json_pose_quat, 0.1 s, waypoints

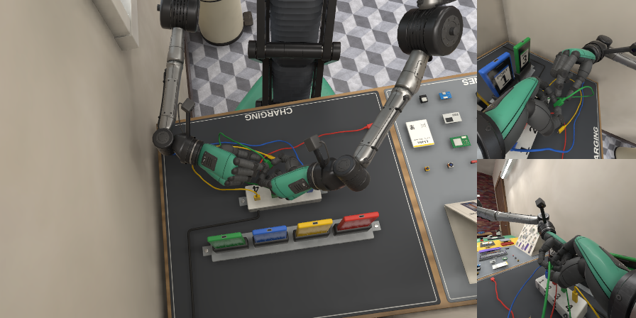R 460 -64 160, -19 81 -55, 66 52 54, 13, tips 15 28 124, 16 67 125, 6 44 75, -10 40 66, -21 39 59. L 455 -43 132, -63 -46 -62, -70 69 19, 2, tips 19 -34 106, 18 -58 108, 6 -45 64, -10 -43 57, -21 -42 51. Base. Camera 771 2 1021, -34 -13 -93, -10 99 -10
{"right": {"position": [0.460, -0.064, 0.160], "rotation": [0.246, -0.272, -0.837, -0.405], "gripper": 0.013, "thumb": [0.015, 0.028, 0.124], "index": [0.016, 0.067, 0.125], "middle": [0.006, 0.044, 0.075], "ring": [-0.010, 0.040, 0.066], "little": [-0.021, 0.039, 0.059]}, "left": {"position": [0.455, -0.043, 0.132], "rotation": [0.426, 0.384, -0.815, 0.084], "gripper": 0.002, "thumb": [0.019, -0.034, 0.106], "index": [0.018, -0.058, 0.108], "middle": [0.006, -0.045, 0.064], "ring": [-0.010, -0.043, 0.057], "little": [-0.021, -0.042, 0.051]}, "base": [0.000, 0.000, 0.000]}

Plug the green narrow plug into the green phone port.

{"right": {"position": [0.457, -0.059, 0.154], "rotation": [0.249, -0.274, -0.835, -0.407], "gripper": 0.012, "thumb": [0.015, 0.027, 0.124], "index": [0.015, 0.067, 0.125], "middle": [0.006, 0.044, 0.074], "ring": [-0.010, 0.040, 0.067]}, "left": {"position": [0.455, -0.042, 0.132], "gripper": 0.001, "thumb": [0.019, -0.038, 0.105], "index": [0.019, -0.053, 0.105], "middle": [0.006, -0.045, 0.063], "ring": [-0.010, -0.043, 0.056], "little": [-0.021, -0.041, 0.052]}}
